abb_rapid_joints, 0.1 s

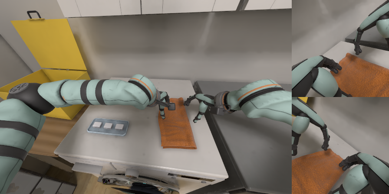R joints 82 79 -51 128 88 -71 88, 522 -137 156, 0 31 -95, 97 22 8, 70, tips 13 -2 105, 18 81 106, 3 80 106. L joints 103 48 -68 116 81 -82 112, 528 -36 157, 0 -31 -95, -97 24 -7, 70, tips 13 2 105, 17 -80 106, 3 -81 105. Torso joints 121. Base. Head 6 24. Camera 245 9 469, 74 10 -66, 10 -99 -3
T_ROB_R: MoveAbsJ [81.7,79.0,-50.7,128.4,88.2,-70.6,87.9], vmax, fine, tool0;
T_ROB_R: g_MoveTo 70.1;
T_ROB_R: Set_thumb [12.6,-2.1,104.7];
T_ROB_R: Set_index [18.1,80.9,105.7];
T_ROB_R: Set_middle [3.2,80.2,105.6];
T_ROB_L: MoveAbsJ [103.0,48.4,-68.2,116.0,81.1,-82.4,111.7], vmax, fine, tool0;
T_ROB_L: g_MoveTo 69.6;
T_ROB_L: Set_thumb [12.6,1.9,104.7];
T_ROB_L: Set_index [17.3,-80.1,105.7];
T_ROB_L: Set_middle [2.9,-80.5,105.3];
Set_torso [120.8];
Set_base [0.0,0.0,0.0];
Set_head [6.1,23.9];

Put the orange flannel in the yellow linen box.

T_ROB_R: MoveAbsJ [81.0,77.6,-51.8,128.7,85.7,-71.5,90.9], vmax, fine, tool0;
T_ROB_R: Set_thumb [12.6,-2.1,104.8];
T_ROB_R: Set_index [18.0,80.9,105.7];
T_ROB_R: Set_middle [3.3,80.4,105.6];
T_ROB_L: MoveAbsJ [102.3,47.2,-69.2,116.3,79.5,-83.3,114.6], vmax, fine, tool0;
T_ROB_L: g_MoveTo 69.3;
T_ROB_L: Set_index [17.2,-80.1,105.7];
T_ROB_L: Set_middle [3.0,-80.7,105.3];
Set_base [0.0,0.1,0.0];
Set_head [6.0,23.9];
